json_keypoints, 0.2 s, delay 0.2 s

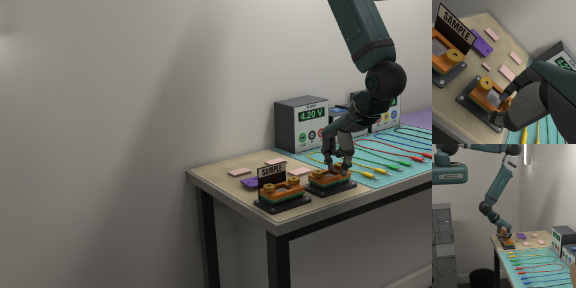R 359 -9 54, 0 0 -100, 100 -8 0, 14, tips 18 27 124, 15 68 125, 7 43 74. Camera -325 759 430, 80 -52 -29, -56 -82 -8
{"arm": {"points": [358.4, -9.2, 173.9, 341.8, -8.1, 53.9, 375.5, -10.7, 54.0], "thumb": [18.4, 27.0, 124.2], "index": [15.2, 68.2, 125.3], "middle": [6.6, 43.4, 74.2]}}

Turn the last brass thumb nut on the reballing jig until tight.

{"arm": {"points": [357.9, -10.2, 172.6, 340.3, -8.8, 52.6, 375.8, -11.9, 52.7], "thumb": [15.7, 25.6, 124.6], "index": [15.1, 68.4, 125.3]}}
